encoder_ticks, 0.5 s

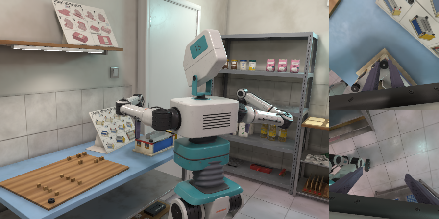R joints -58 68 84 134 99 -116 26, 220 -439 172, 0 0 -100, 0 -100 0, 128. L joints 92 19 -90 60 -89 91 -56, 586 134 110, 0 -1 -100, 99 -14 0, 25. Torso joints 376. Base. Camera -1027 819 635, 86 -47 -19, -48 -88 3
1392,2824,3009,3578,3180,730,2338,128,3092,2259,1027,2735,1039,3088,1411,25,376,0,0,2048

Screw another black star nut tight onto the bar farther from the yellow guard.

1392,2825,3008,3577,3179,730,2338,128,3091,2255,1028,2727,1037,3091,1213,13,376,0,0,2048
